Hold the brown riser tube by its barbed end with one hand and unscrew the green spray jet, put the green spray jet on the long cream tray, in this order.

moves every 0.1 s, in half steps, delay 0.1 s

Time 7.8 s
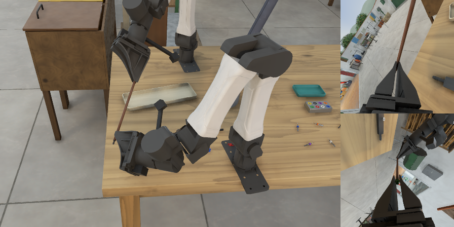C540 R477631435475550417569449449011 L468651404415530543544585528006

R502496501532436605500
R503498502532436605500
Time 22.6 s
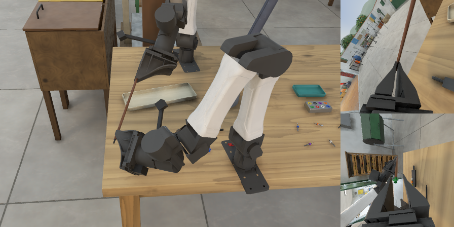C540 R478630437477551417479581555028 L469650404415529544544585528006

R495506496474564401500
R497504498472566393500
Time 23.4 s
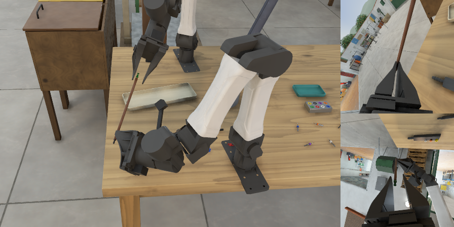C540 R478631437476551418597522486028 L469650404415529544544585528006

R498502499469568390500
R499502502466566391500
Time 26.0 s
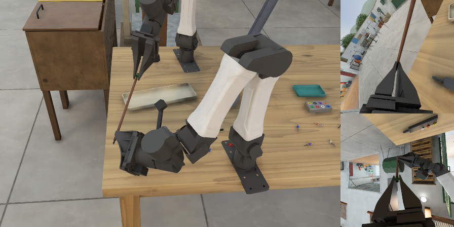C540 R478628436475549416594534492011 L469650404415530544544585528006

R506500505531440600500
R505500506531440600500
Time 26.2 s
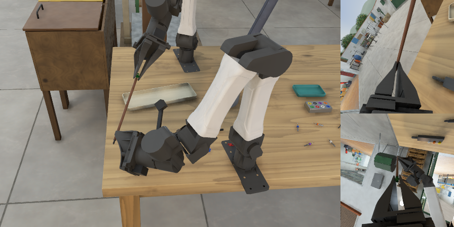C540 R478628436476549416578562514011 L469650404415530544544585528006

R505500506530440601500
R504500508530442601500
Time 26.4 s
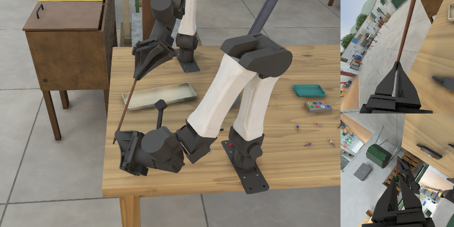C540 R478628436476549416549581533011 L469650404415530544544585528006

R503502510531442600500
R500502510529444596500
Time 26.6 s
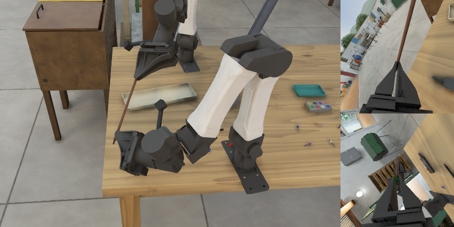C540 R478628437476549416514587547011 L468651404415530543544585528006

R502502507524456575500
R502500507515470551500
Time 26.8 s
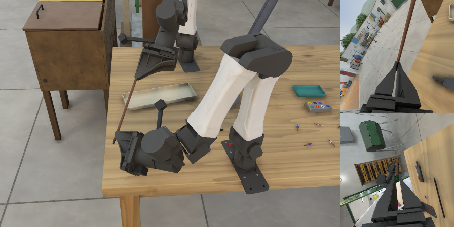C540 R478629437476550417482582554011 L468651404415530543544585528006

R503496517508486523500
R505494526504496508500
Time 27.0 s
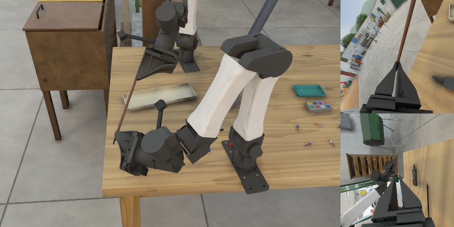C540 R479629437476550417471578555011 L468651404415530543544585528006

R505494524
R503500517
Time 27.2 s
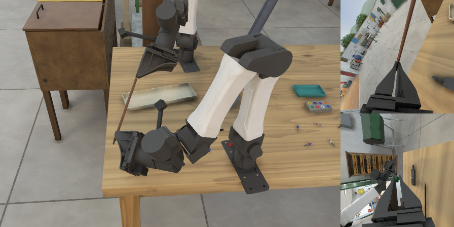C540 R479628439476550417471578555011 L468651404415530543544585528006

R500504510
hold
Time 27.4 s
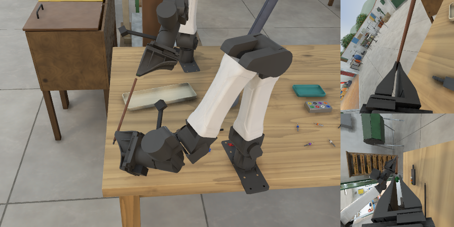C540 R479628440476550417471578555011 L468651404415530543544585528006

R497502510
R490496527501504498500
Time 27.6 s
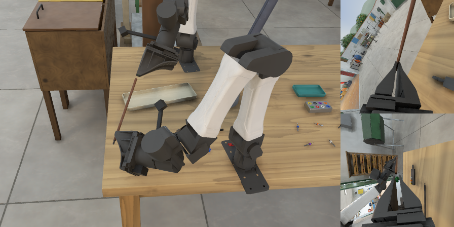C540 R479628440476550417471578555011 L468651404415530543544585528006

R476488547501510498500 L500500500501500498500
R447484565500520497500 L508496513496512495500
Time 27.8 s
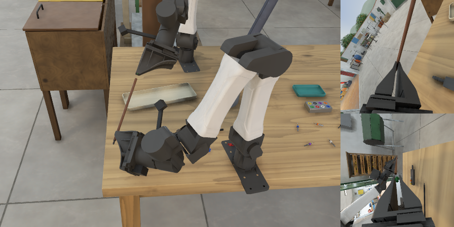C540 R477626443474550417472578556011 L468651404415530544544585528006

R421486576500526497500 L517494527488526489500
R405492582501532498500 L528496543478544479500
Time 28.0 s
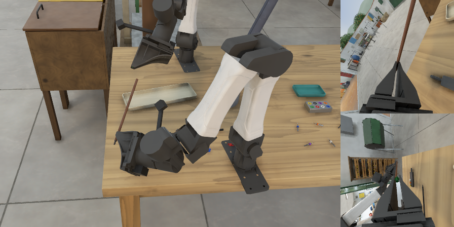C540 R470624449468549419477579557011 L470652406420535548550583523006

R403498585502534497500 L537500557471558471500
R406500590502534497500 L547500567468566469500
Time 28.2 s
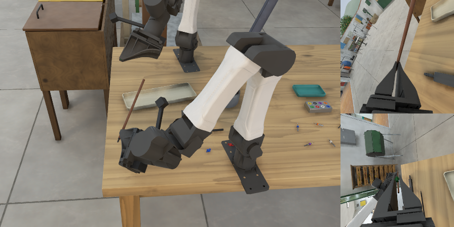C540 R461623456460549423483579559011 L473653410432547557560579507006

R409500597501534496500 L552502571465568470500
R417500596500534497500 L554508572461566472500
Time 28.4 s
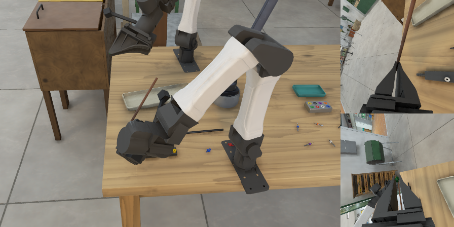C540 R452623464452550428490579561011 L478652417451559564567573484006

R430502588500530497500 L552516571459564472500
R447504572500524497500 L552522571453564476500
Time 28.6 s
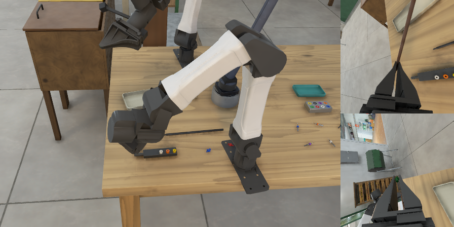C540 R444622472445549433497579561011 L483653424470571564567563462006

R463502557500518497500 L549526568451562479500
R481502536 L553532569447562484500
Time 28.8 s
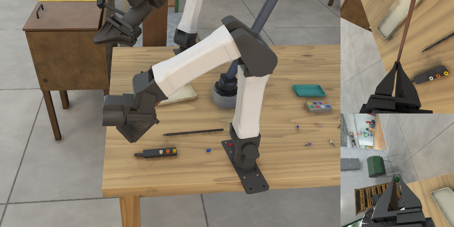C540 R440622477440549436500579561011 L488656430488582556562551440006

L553542569446560490500
L552554571442556497500
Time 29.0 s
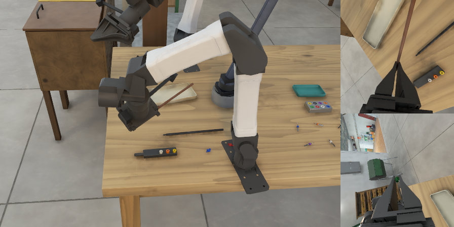C540 R439622479439549437502579561011 L493659437501590543550537422006

L548566570443552503500
L545578560447544508500
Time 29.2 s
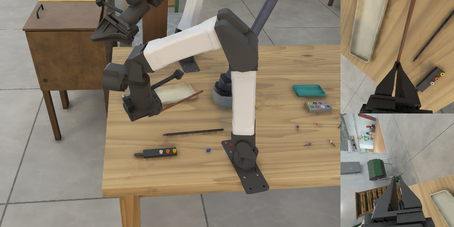C540 R439622479439549438502579561011 L497665444506597525535521409006

L538584546454534511500
L529572529469522512500
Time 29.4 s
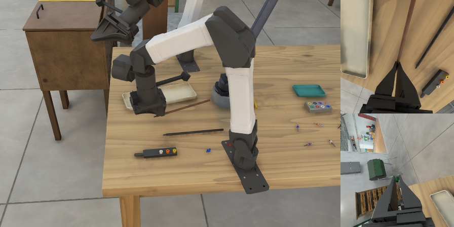C540 R439622479439549438502579561011 L500672449504599509523508403006

L521554513482510507500
L513532502
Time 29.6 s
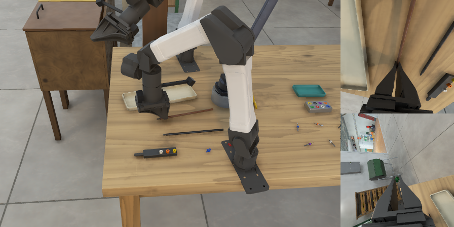C540 R439622479439549438502579561011 L502677450501600503518503402006

hold
hold
L507518498496500499516
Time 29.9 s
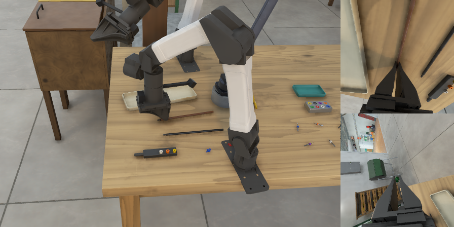C540 R439622479439549438502579561011 L502677451500600503518503402006

hold
hold
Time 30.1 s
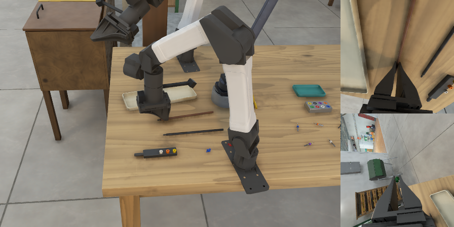C540 R439622479439549438502579561011 L502677452500600504518504402022

hold
L508512489
L502480491498500499500
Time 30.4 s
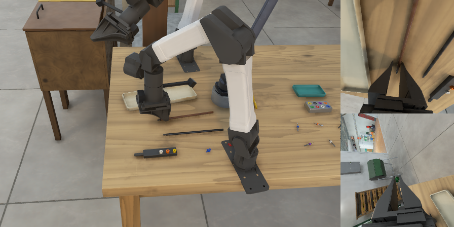C540 R439622479439549438502579561011 L502677452499600504518504402022

L496442489500498500507
L477404471500490503500
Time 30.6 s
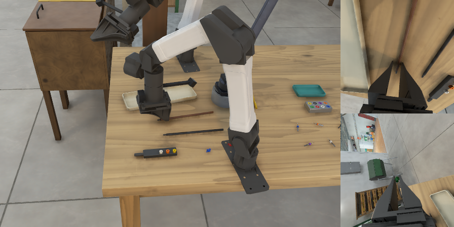C540 R439622479439549438502579561011 L503674450502600503518502402022

R508508503502500497500 L452384447502478507514
R522520494510500490500 L440396413501466508500
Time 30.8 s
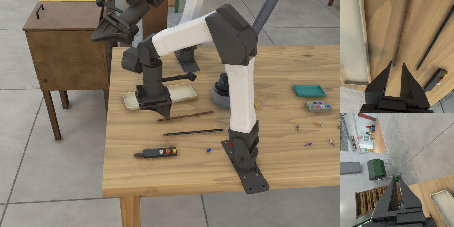C540 R439622479440550438502579561011 L499665446501600503524503403036

R542536486521500481500 L442424390499458504507
R569556477534498468500 L453452381499458502500
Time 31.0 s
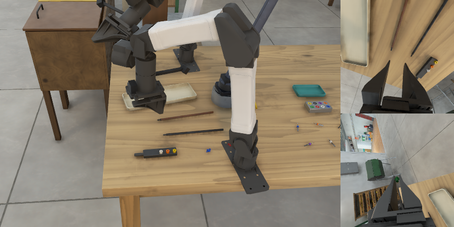C540 R443626478442556441506575566011 L494658437499600503537503407043

R589572474544496460500 L464466384499460502507
R599584476550496455500 L475474402500468503500
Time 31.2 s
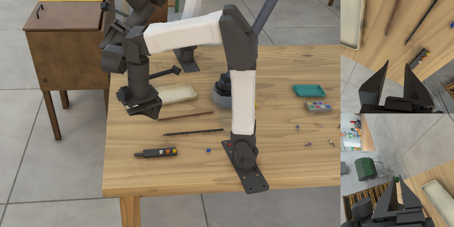C540 R451632476451570448513564575011 L490656426499600502549502413050

R601588480550496455500 L483478425500476503500
R597594482552498454500 L490484453500486503500
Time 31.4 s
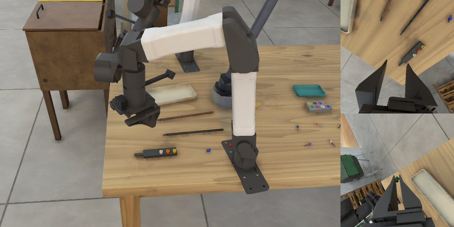C540 R460641474464585460520548585011 L489655418499600502557502418050

R595598483550498455500
R581598485546496457500 L498488493
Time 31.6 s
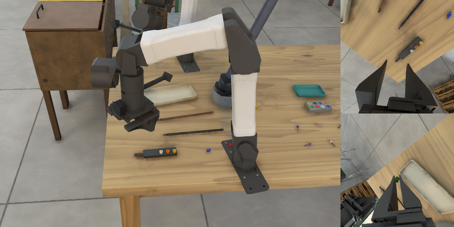C540 R469650472477594475525530592011 L488654416499600502559502419050

R567594490544496460500
R544578495535496469500
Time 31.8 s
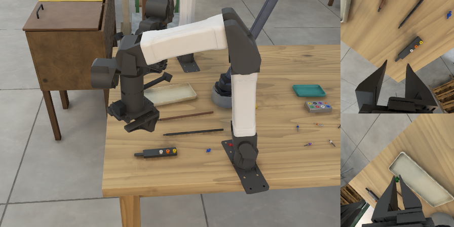C540 R475659472490599489526513596011 L488654416499600502559502419050

R524560498525498476500
R513536499513500485500
